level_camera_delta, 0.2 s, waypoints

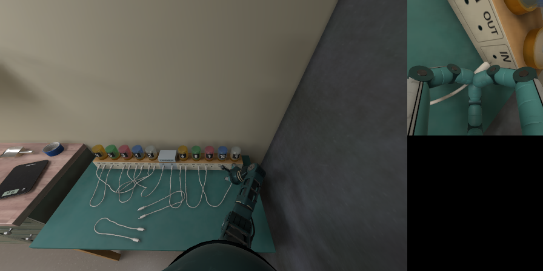R 181 761 476, 0 77 64, 87 -31 38, 0, tips 0 -10 137, 5 3 134, -9 5 137. Base. Head 17 43. Camera 801, 0 68 73, 100 0 0

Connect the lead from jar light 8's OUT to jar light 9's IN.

R500500509499501499504t500518486i484491485m520489480 B500500500 E499500
